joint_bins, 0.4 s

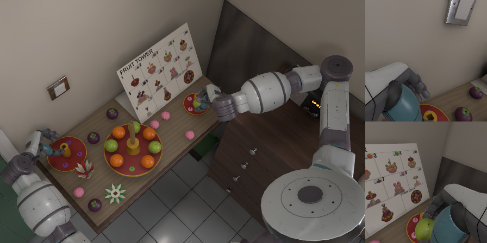R joints 113 62 -103 128 -138 89 -41, 660 -283 167, 33 20 -92, 49 -87 -1, 45, tips 21 25 153, 30 90 155, 6 91 154. L joints 80 35 -39 54 92 -66 -3, 927 281 134, -16 -61 -78, -97 25 0, 49, tips 21 -23 153, 30 -93 155, 6 -92 154. Torso joints 489. Base. Camera 193 463 1577, 28 -39 -88, -70 -71 9

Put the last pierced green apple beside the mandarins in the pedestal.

126 87 135 142 136 156 153 66 128 128 128 128 128 128 128 128 128 127 128 128 129 128 128 128 108 128 128 128 128 128 128 128 127 129 128 128 128 128
